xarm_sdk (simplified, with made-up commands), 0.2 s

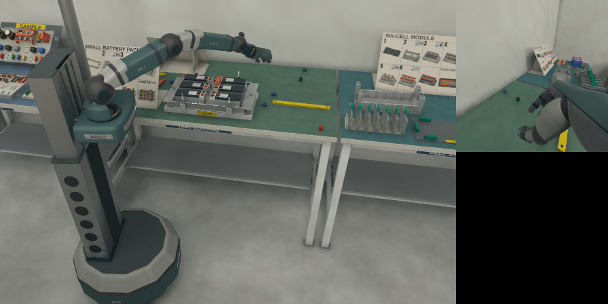R 718 546 1032, 4 63 -78, 100 -3 3, 19, tips 15 23 124, 16 71 125, 6 43 74. Base. Camera 632 -1341 1947, -4 78 -63, 100 4 -1
arm.set_servo_cartesian([717.6, 546.0, 1031.8, 177.5, -38.9, 90.0])
arm.set_gripper_position(169)
arm.move_thumb(15.4, 23.1, 124.4)
arm.move_index(15.5, 71.0, 125.5)
arm.move_middle(6.3, 43.5, 74.0)
base.move(0.0, 0.0, 0.0)

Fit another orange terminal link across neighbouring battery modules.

arm.set_servo_cartesian([718.5, 545.7, 1031.2, 177.5, -38.9, 89.9])
arm.set_gripper_position(170)
arm.move_thumb(15.6, 22.9, 124.4)
arm.move_index(15.4, 70.9, 125.5)
arm.move_middle(6.3, 43.6, 74.2)
base.move(-0.2, 0.0, 0.0)
